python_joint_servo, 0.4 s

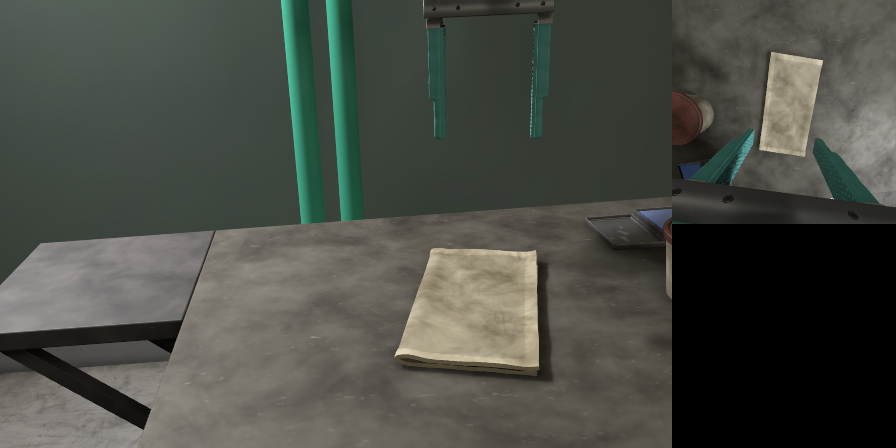R joints 110 90 -86 101 91 -94 53, 326 -519 208, 0 0 -100, -88 -48 0, 90. Camera 735 -1176 389, -66 66 -35, 73 68 -7
arm.servo_j([1.913, 1.568, -1.507, 1.768, 1.580, -1.635, 0.924])
arm.gripper.move(0.090)

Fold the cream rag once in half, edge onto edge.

arm.servo_j([1.913, 1.570, -1.503, 1.760, 1.583, -1.639, 0.933])
